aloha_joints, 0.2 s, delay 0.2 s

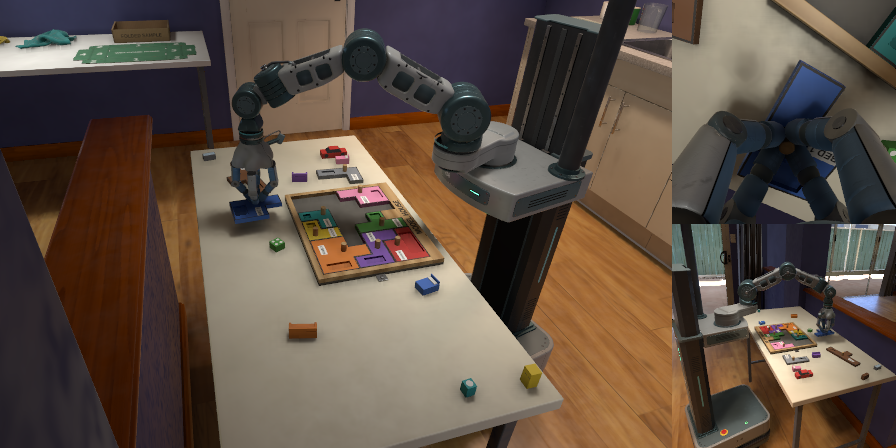R joints -16 47 55 65 0 59 -97, 650 -216 73, 1 -1 -100, 42 91 0, 7, tips 0 -11 156, 14 0 156, 0 15 157, -12 0 157. Torso joints 579. Base. Camera 992 852 729, -40 -73 -56, -88 47 3
[-0.275, 0.820, 0.966, 1.141, 0.001, 1.025, -1.688, 0.04, 0.000, -0.011, 0.156, 0.014, 0.000, 0.156, 0.000, 0.015, 0.157, -0.012, 0.000, 0.157, 0.579, 0.000, 0.000, 0.000]

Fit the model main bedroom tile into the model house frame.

[-0.433, 1.109, 0.741, 1.438, 0.003, 0.964, -1.806, 0.00, 0.000, 0.007, 0.145, -0.014, 0.000, 0.136, 0.000, -0.015, 0.137, 0.018, 0.000, 0.135, 0.579, 0.000, 0.000, 0.000]
